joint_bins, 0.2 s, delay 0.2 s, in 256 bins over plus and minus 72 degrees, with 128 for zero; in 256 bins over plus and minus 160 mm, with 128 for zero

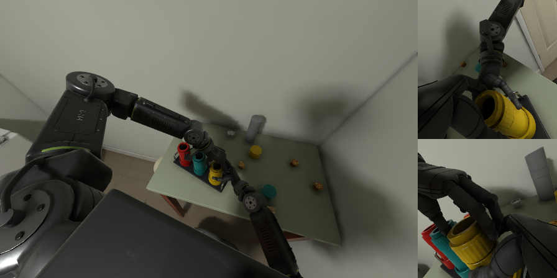R joints -3 11 -37 100 52 -24 29, 391 105 91, -8 94 -34, 100 8 0, 51, tips 13 6 105, 20 70 105, 5 70 105, -8 36 47, -18 35 43. L joints 92 50 -125 117 92 -26 -28, 391 110 131, 0 2 -100, -8 100 2, 67, tips 13 1 105, 20 -79 105, 5 -80 105, -8 -34 55, -18 -33 50. Torso joints 871. Base. Head 23 52. Camera 123 31 675, 57 24 -78, 39 -92 0

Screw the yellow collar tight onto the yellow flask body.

128 128 128 128 129 128 128 116 128 128 128 128 128 128 128 128 128 128 128 128 128 128 128 111 127 142 136 97 101 176 203 127 126 128 128 130 128 128 130 128 128 128 128 128 128 128 129 128 128 128 128 128
